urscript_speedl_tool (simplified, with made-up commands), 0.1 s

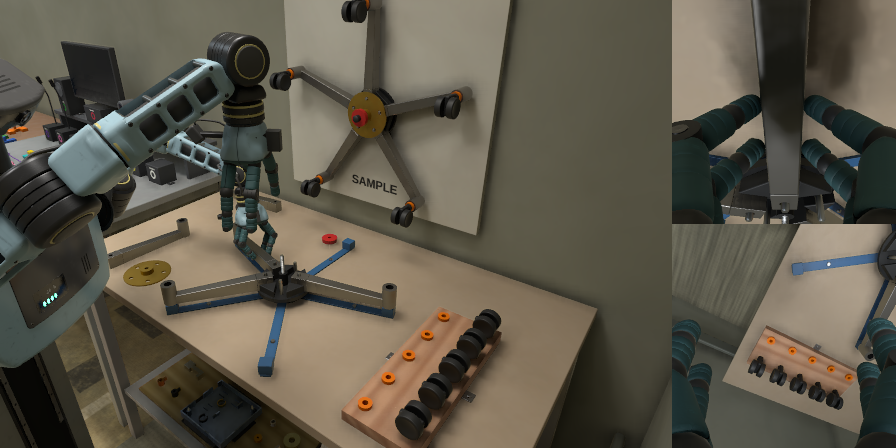R -136 317 674, 0 100 0, 15 0 99, 112, tips 19 -66 131, 19 66 131, -19 66 131, -19 -66 131. L -222 663 1108, 13 97 -21, 84 0 54, 28, tips 19 21 131, 19 -23 131, -19 -23 131, -19 22 131. Base. Camera 715, -1 46 89, 100 1 0

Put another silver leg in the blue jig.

right: speedl(in_tool([0.000, 0.000, 0.000, 0.00, 0.00, 0.00]), a=5)
right: rq_move(0)
right: set_thumb([0.000, 0.000, 0.000])
right: set_index([0.000, 0.000, 0.000])
right: set_middle([0.000, 0.000, 0.000])
right: set_ring([0.000, 0.000, 0.000])
left: speedl(in_tool([-0.008, 0.000, -0.045, 0.00, 0.00, 0.00]), a=5)
left: rq_move(167)
left: set_thumb([0.000, 0.000, 0.000])
left: set_index([0.000, 0.000, 0.000])
left: set_middle([0.000, 0.000, 0.000])
left: set_ring([0.000, 0.000, 0.000])
set_base([0.000, 0.000, 0.00])
